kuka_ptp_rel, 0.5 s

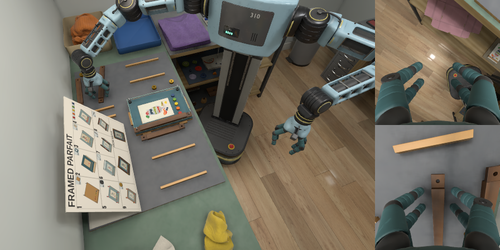R joints 81 68 -114 53 107 -63 35, 447 -595 812, 0 0 -100, 59 -81 0, 49, tips 19 -32 131, 19 33 131, -19 33 131, -19 -33 131. L joints 78 87 -93 129 -109 67 -53, 403 312 905, 24 -4 -97, -17 -99 0, 55, tips 19 35 131, 19 -35 131, -19 -35 131, -19 35 131. Torso joints 705. Base. Camera 908 134 1636, -49 -24 -84, -43 90 -1

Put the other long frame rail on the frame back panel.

R: PTP_REL {A1 -0.72, A2 -0.55, A3 0.24, A4 -0.92, A5 0.50, A6 0.07, A7 -0.48}
R: GRIP(31.5)
R: SET_thumb({thumb_x 0.0, thumb_y 6.9, thumb_z 0.1})
R: SET_index({index_x 0.0, index_y -6.3, index_z 0.1})
R: SET_middle({middle_x 0.0, middle_y -6.3, middle_z 0.1})
R: SET_ring({ring_x 0.0, ring_y 6.3, ring_z 0.1})
L: GRIP(55.3)
